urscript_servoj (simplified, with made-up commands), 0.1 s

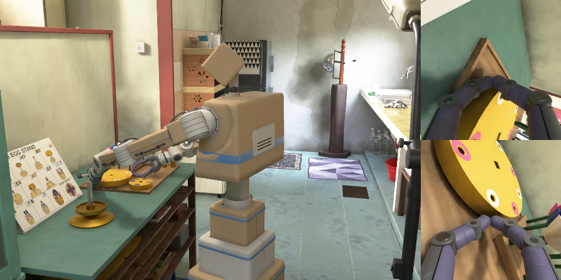R joints 46 8 -47 52 -20 -4 68, 629 -24 35, 67 65 -37, 62 -22 75, 0, tips 0 -8 146, 0 6 147. L joints 66 20 -79 43 -17 -4 -105, 702 195 37, 75 -35 -56, 53 -18 83, 0, tips 0 9 146, 0 -4 146. Torso joints 447. Base. Camera -851 1510 691, 54 -81 -23, -84 -55 -1
right: servoj([0.8038, 0.1470, -0.8129, 0.9086, -0.3558, -0.0660, 1.1917])
right: rq_move(255)
right: set_thumb([0.000, -0.008, 0.146])
right: set_index([0.000, 0.006, 0.147])
left: servoj([1.1567, 0.3489, -1.3718, 0.7437, -0.2974, -0.0646, -1.8387])
left: rq_move(255)
left: set_thumb([0.000, 0.009, 0.146])
left: set_index([0.000, -0.004, 0.146])
set_torso([0.447])
set_base([0.000, 0.000, 0.0000])

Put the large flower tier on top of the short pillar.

right: servoj([0.8017, 0.1492, -0.8124, 0.9138, -0.3557, -0.0687, 1.1925])
right: set_thumb([0.000, -0.005, 0.144])
right: set_index([0.000, -0.001, 0.144])
left: servoj([1.1569, 0.3489, -1.3715, 0.7442, -0.2978, -0.0657, -1.8383])
left: rq_move(254)
left: set_thumb([0.000, 0.007, 0.145])
left: set_index([0.000, -0.001, 0.144])
set_base([0.000, 0.000, -0.0004])
